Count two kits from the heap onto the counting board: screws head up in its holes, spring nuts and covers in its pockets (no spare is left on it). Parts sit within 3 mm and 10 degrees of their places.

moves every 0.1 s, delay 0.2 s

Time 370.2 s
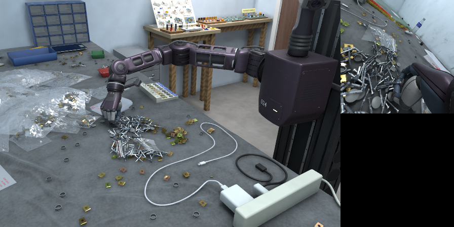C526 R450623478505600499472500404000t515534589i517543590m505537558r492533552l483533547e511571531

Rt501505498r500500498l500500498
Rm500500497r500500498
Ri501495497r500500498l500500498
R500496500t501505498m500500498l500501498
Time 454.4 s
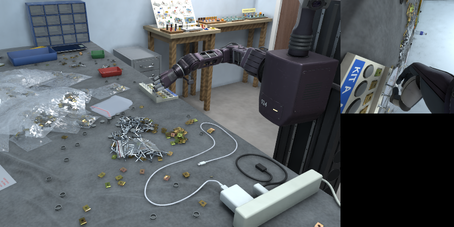C526 R482610535423560523472500404002t515529590i515551592m505537562r492535554l482533550e576584584

R477491452496495480500
R476496449496495480500
R476498450496495480500
R476499450496495480500
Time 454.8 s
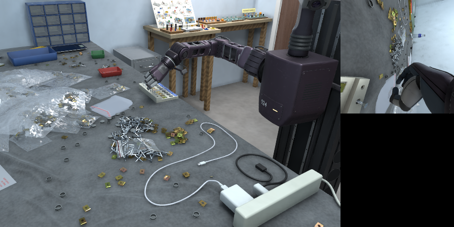C526 R474606518441579514478501402002t515529590i515551592m505537562r492534555l482533550e553574578

R475499450497495480500
R475499450497495480500e450479453
R475499450497496480500
R476499450498496481500
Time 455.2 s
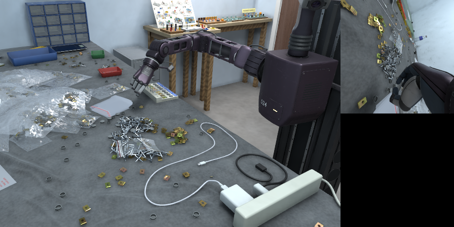C526 R465606499464593506485501401002t515529590i515551592m505537562r492534555l482533550e532565563

R478503452498495481500
R479507457498495480500
R484513468498496480500
R489517478499496481500
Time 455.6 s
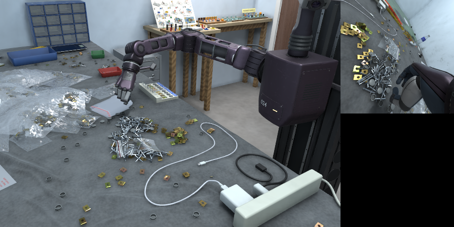C526 R456608481489599502492501400002t515529590i515551592m505537562r492534555l482533550e516564541

R494518488499497486500
R498515494500498492500
R500510499500499497500
R501504500500500499500
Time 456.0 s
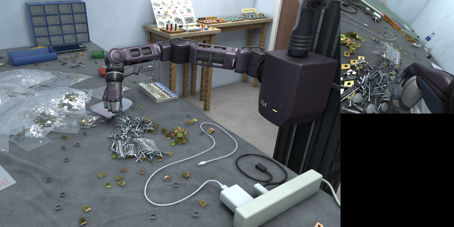C526 R454614475509600500496500400002t515529590i515551592m505537562r492534555l482533550e509570523

hold
hold
hold
hold
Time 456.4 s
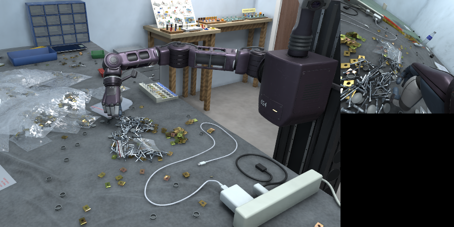C526 R454616475511599500496500400002t515529590i515551592m505537562r492534555l482533550e509571522

hold
R501498501
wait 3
R506499499
R512500499
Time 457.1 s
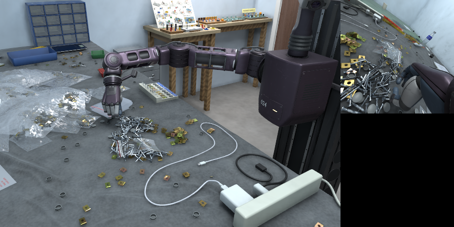C526 R454615476510599500496500400002t515529590i515551592m505537562r492534555l482533550e509570523

R515506500
R515512500
R510516499e503502510
R506515499e501504505
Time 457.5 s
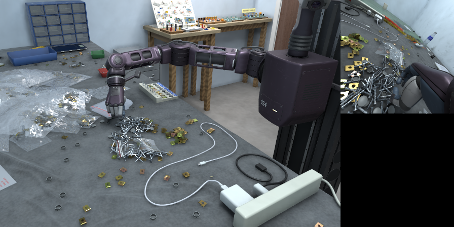C526 R459618475510599500497500400002t515529590i515551592m505537562r492534555l482533550e510571529

R503511499
R502509500
R501507500
R501505500
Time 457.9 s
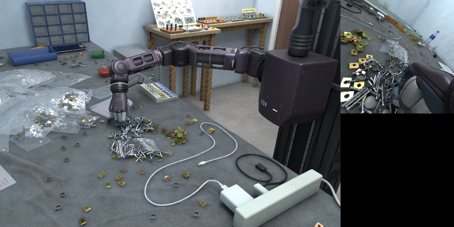C526 R460622475510599500496500400002t515529590i515551592m505537562r492534555l482533550e511572530

hold
hold
R501500500
hold
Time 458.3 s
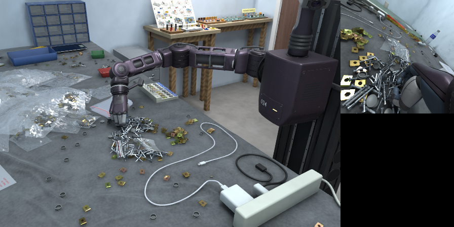C526 R460624475510599500496500400002t515529590i515551592m505537562r492534555l482533550e511573530

hold
Rt500499500
hold
R501500499
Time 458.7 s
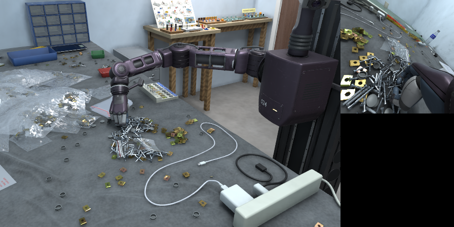C526 R460624475510599500496500400002t515529590i515551592m505537562r492534555l482533550e511573530

hold
Rt499499501
hold
hold
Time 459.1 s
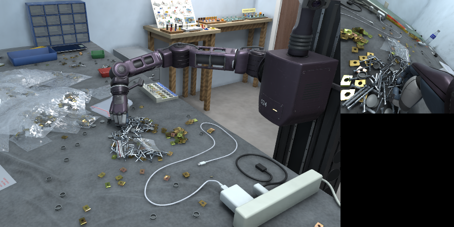C526 R460624475510599500496500400003t515528590i515551592m505537562r492534555l482533550e511573530

hold
Rt500504500i501495500
Rt500505500
Ri500495500
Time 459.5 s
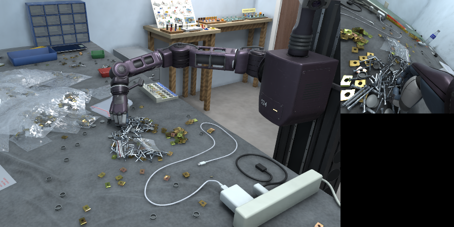C526 R460624475510599500496500400002t515529590i515550592m505537562r492534555l482533550e511573530

Rt500503500i500495500
Rt500499500i500499500
Rt501501498i501497498m500500499r500500499
Rt501503498i501497497m500500497r500500498l501500498
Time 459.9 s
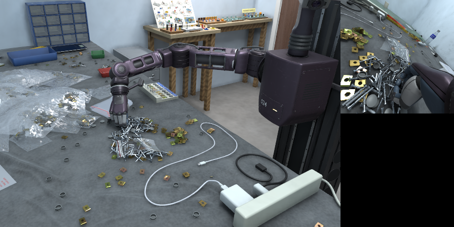C526 R460624475510599500496500400000t515532591i516546592m505537562r492534555l482533550e511573530

Rt501505498i501496498r500500497
Rt500503499i500497499m500500497
Rm500500497r500500498l500500498
Rr500500498
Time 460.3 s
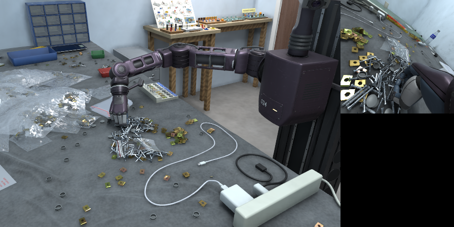C526 R460624475510599500496500400000t515533590i516544591m505537559r492534553l483533548e511573530

Rm500500497r500500498l500500498
Rr500501498l500501498
R500498500t500502499i500498499m500500499
R499494500
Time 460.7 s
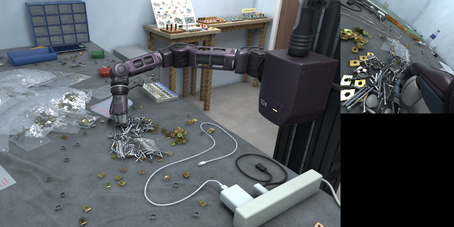C526 R460624475510599500496500400000t515533590i516544591m505537555r492534551l482533546e511573530

R497489499m500500501
R495484499t500501499
R493479499i500499499m500500501l500500501
R492476500r500500501
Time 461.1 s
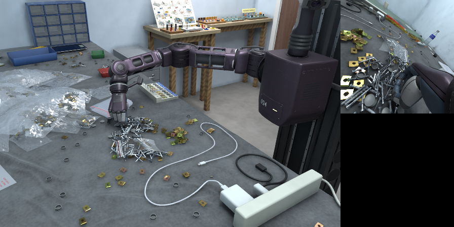C526 R458621475510599500496500400000t515533590i516544591m505537556r492535550l482534545e510572529

R495481500i500498499m500500501
R498490499
hold
hold
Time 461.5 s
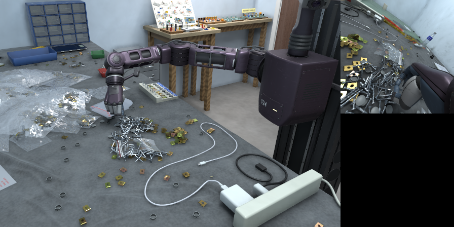C526 R456614475510599500496500400000t515533590i516544591m505537557r492535551l482534546e510570526

hold
R501499501500507500500
R500499503500515500500
R500499506500520499500e508492524
R500500507500520499500
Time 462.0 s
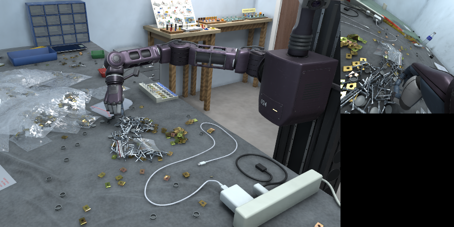C526 R456614476511599499491500400000t515532590i516544591m505537557r492535551l482534546e510569529

R500499507500520499500
R500499508500520500500
R500499510500520500500
R500499512499520500500
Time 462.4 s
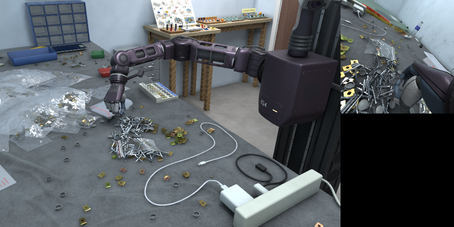C526 R455614478511599496465501406000t515532590i516544591m505537557r492535551l482534546e514566537

R500499514499520500500
R500499516499520499500e510491518
R501499518500520499500e511488517
R502499521500520499500
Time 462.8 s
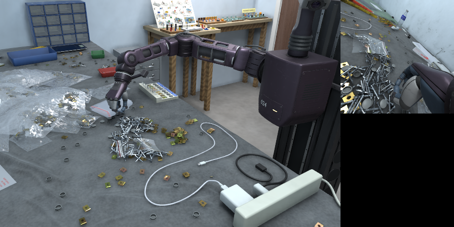C526 R455614484510599492439500421000t515532590i516544591m505537557r492535551l482534546e517564544

R505500523500520500500
R507500524500520500500
R510500523500520499500e516500523
R512499521500520499500e516505523
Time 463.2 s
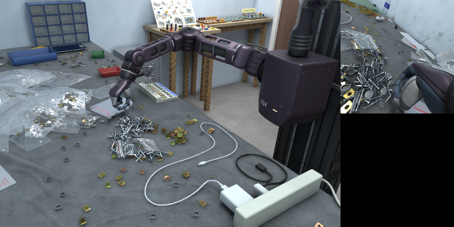C526 R456614491509599490423500436000t515532590i516544591m506537557r492535551l482534546e523560552

R516500519500520499500e517507523
R519499515499520500500
R522499512499521500500t500502500
R524499508500521500500t500503500r500500499
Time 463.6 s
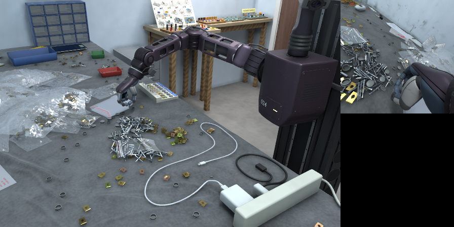C526 R461615499506599487409501459000t515532590i516544591m505537557r492535551l482534546e529561560

R524501504500520499500t500503499i501497498m500500499l500500499
R525502501499520499500t500504499i501496498m500500498r500501498l500501499
R524504498499520500500
R524505497499521500500l500501499
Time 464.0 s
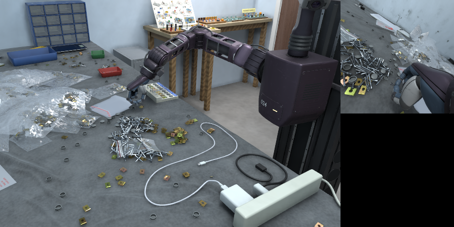C526 R469615502503599485401500484000t515533590i516544591m506537556r492535550l482534545e534562565

R521506496500520500500
R518507496500520500500
R515508496499520500500e492494491
R513508496499521500500e490491489
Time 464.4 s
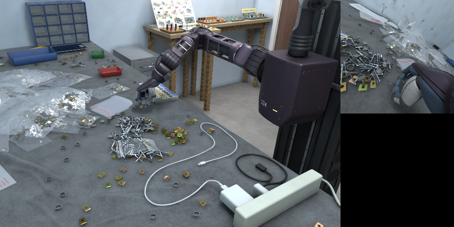C526 R478617501498599484401500514000t515533591i516544592m506537555r492535549l482535544e534563564

R511509496499520500500e488492486
R510510496500519500500
R508512497500513500500
R506512498500507500500
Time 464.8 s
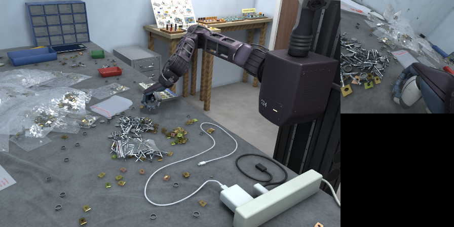C526 R482620500494598484407500536000t515533591i516544592m506537555r492535549l482535544e529560560

R504511498
R503509499
R501505499
hold
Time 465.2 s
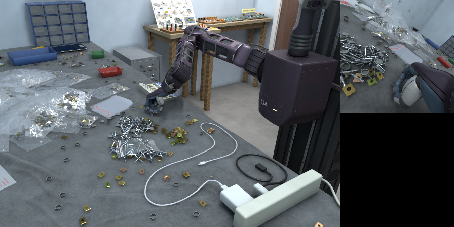C526 R484625499492598484411500545000t515533591i516544592m506537555r492535549l482535544e527561558

hold
hold
Rt500502499i500498499
Rt500499500i500499500
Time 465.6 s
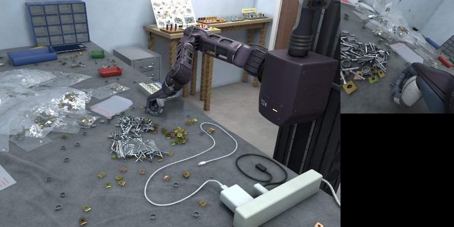C526 R484625499492598484411500545000t514533591i516545592m506537555r492535549l482535544e527562558

Rt500498500i500502500
Rt500496500i500505500
Rt500495500
Rt500497500i499504500m500500503r500499502l500499502
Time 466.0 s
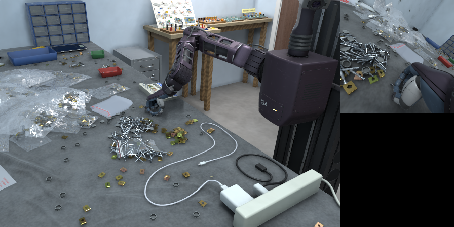C526 R484625499492598484411500545000t514531591i516546592m506537555r492535549l482535544e527562558

Rm500500505r500498503l500499503
Rm500500505r500498503l500500503
Rm500500504r500498503l501499503
Rr500500502
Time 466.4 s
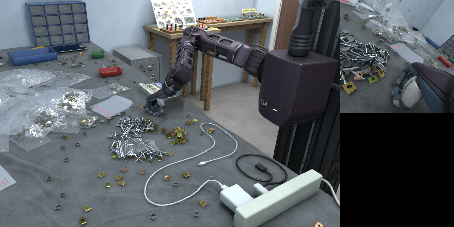C526 R484625499492598484411500545003t514528591i515550592m506537559r492534551l481534547e527562558

R501498499500496500500m500500502r500501503l501499502
R500496499501489500500
R500494500501483500500l500500501
R500494500501480500500
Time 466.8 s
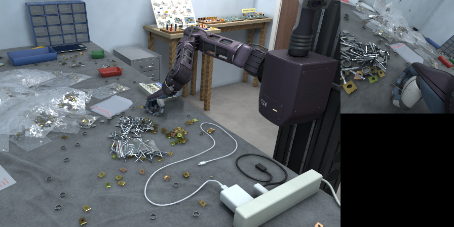C526 R484625499493599484408500540003t514528591i515550592m506536562r492534555l482533549e528562559

R500495499500479500500
R500496499500478500500
R499497499501478500500
R499496499501479500500e512511513
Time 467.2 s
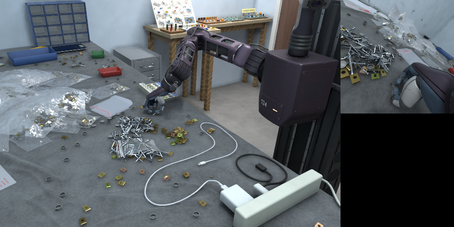C526 R484623499497599484402500517003t514528591i515550592m506536562r492534555l482533550e533564564

R499496499501479500500e510512510
R500496499500479500500
R500496499500478500500
R500496498501479500500
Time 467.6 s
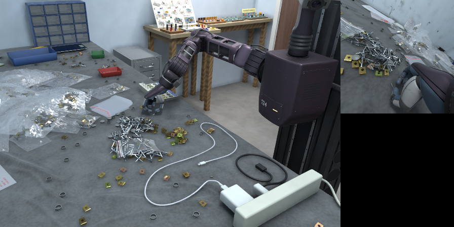C526 R484622499502599485401500486003t514528591i515550592m506536562r492534555l482533550e537567568

R499495498501479501500
R499495498501479501500
R499495499500478501500
R499495498501479500500
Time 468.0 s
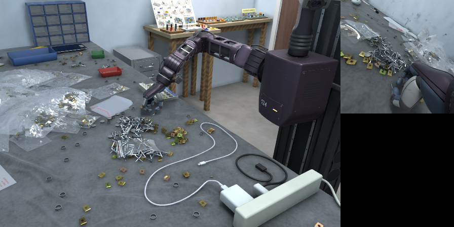C526 R483621498506599487407500462003t514528591i515550592m506536562r492534555l482533550e539568570

R499495498501478500500
R499496497501478500500
R499497498500478501500
R499497498500479501500
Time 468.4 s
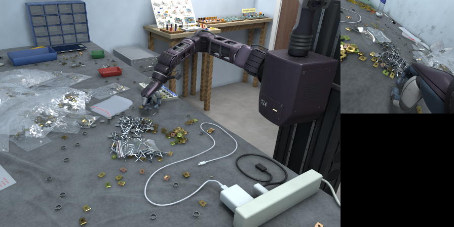C526 R483619498509599490424501435003t514528591i515550592m506536562r492534555l482533550e538567569

R499497498500479501500
R499497497501478501500
R499498497501478501500e490497491
R498498497501478501500
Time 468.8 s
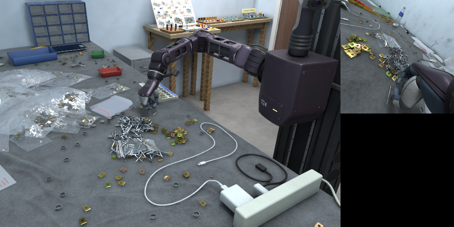C526 R482618497510599492441500419003t514528591i515550592m506536562r492534555l482533550e536567567

R498499497500479501500
R499500497500479501500
R499500497500479501500
R499499497501479501500
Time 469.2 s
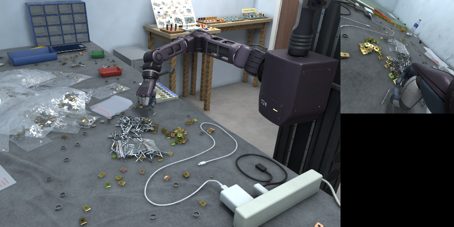C526 R482617497511599496466500406003t514528591i515550592m506536562r492534555l482533550e532567564

R499499497501478501500
R499499498500478501500
R499500498500479501500e488498485
R499500498500479501500
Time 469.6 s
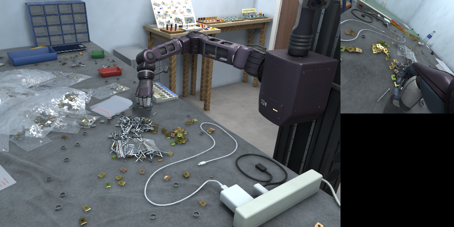C526 R481617496510599500498500400003t514528591i515550592m506536562r492534555l482533550e527567559

R500500497500479501500
R500500498500478500500e489497483
R500500498500479501500
R500500498500479501500
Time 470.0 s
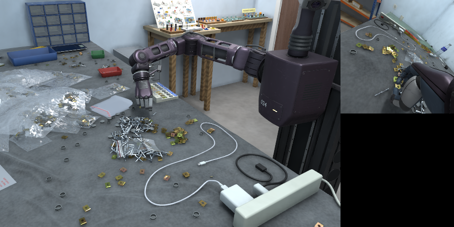C526 R480618495509600502525500403003t514528591i515550592m506536562r492534555l482533550e522567553

R500500498500483501500e491498485
hold
hold
hold
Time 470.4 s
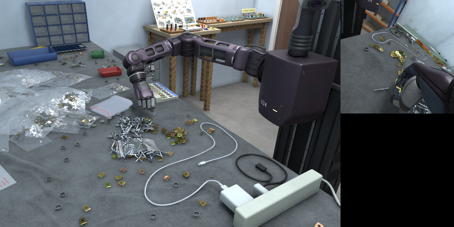C526 R480618495508600503545500411003t514528591i515550592m506536562r492534555l482533550e519566547

R506501504501500500500t500497500i499503500
R511504507
R511511507
R508516504i500501500
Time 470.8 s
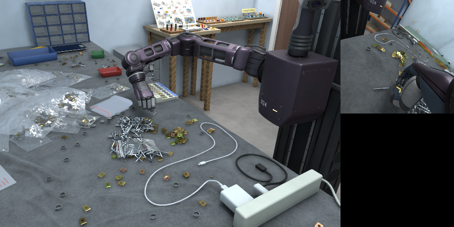C526 R482618496508600504546500411005t514526591i515553592m506537562r492534555l482533550e520566549

R504517501
R502513500
R501509500
R501507500500500500500
